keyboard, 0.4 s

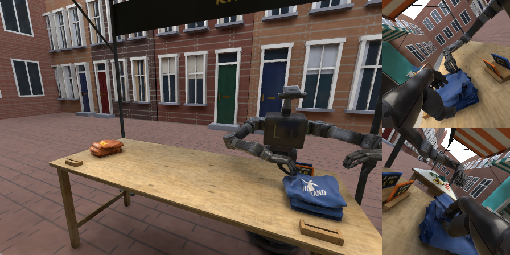R 538 456 866, 45 86 -23, 77 -51 -40, 0, tips 16 43 122, 21 59 126, 4 56 125, -12 53 122, -28 55 109. L 762 370 751, -41 90 15, 85 43 -30, 59, tips 15 -9 124, 21 -84 125, 4 -84 125, -12 -85 122, -28 -87 110. Base. Camera 545, 0 22 98, 100 0 0

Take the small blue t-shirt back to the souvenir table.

R> a7 f4 w5 l1 z4 thumb -2 -18 5 index 1 11 3 middle 0 9 2 ring 0 8 0 little -1 8 0
